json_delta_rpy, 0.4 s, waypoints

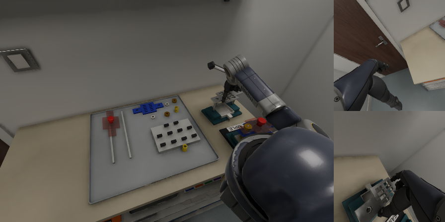R 430 -643 132, 1 -1 -100, 32 -95 2, 60, tips 15 -5 124, 15 96 126, 6 45 63, -10 42 56, -22 42 51. L 368 450 346, 0 0 -100, -100 0 0, 96, tips 15 12 123, 21 -106 124, 4 -106 125, -13 -107 122, -28 -104 102. Base. Head -34 44. Camera 100 -47 606, 59 -41 -70, -57 -83 0

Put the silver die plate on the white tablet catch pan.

{"right": {"position": {"x": -0.5, "y": 0.2, "z": -24.4}, "rotation": {"roll": -0.1, "pitch": 0.0, "yaw": 0.0}, "grip": 0.47, "thumb": {"thumb_x": 0.8, "thumb_y": 25.4, "thumb_z": 1.8}, "index": {"index_x": 1.1, "index_y": -25.1, "index_z": 1.6}, "middle": {"middle_x": 0.0, "middle_y": -0.4, "middle_z": 0.0}, "ring": {"ring_x": -0.6, "ring_y": -0.5, "ring_z": 0.5}, "little": {"little_x": 0.8, "little_y": -0.8, "little_z": 0.6}}, "left": {"position": {"x": -0.1, "y": -0.2, "z": 0.1}, "rotation": {"roll": 0.0, "pitch": -0.1, "yaw": 0.0}}, "base": {"forward": -0.1, "left": -0.1, "turn_left": 0.0}}
